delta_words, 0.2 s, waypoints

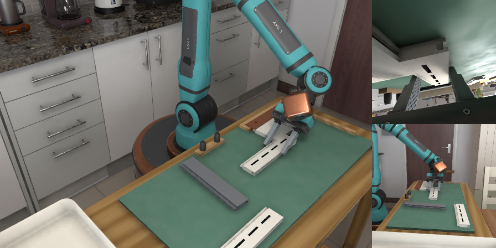R 259 608 806, -54 66 -52, 70 0 -72, 48. Camera 1377, 0 55 84, 100 1 0

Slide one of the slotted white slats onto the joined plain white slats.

R right 9 away 8 cw 1 open 14
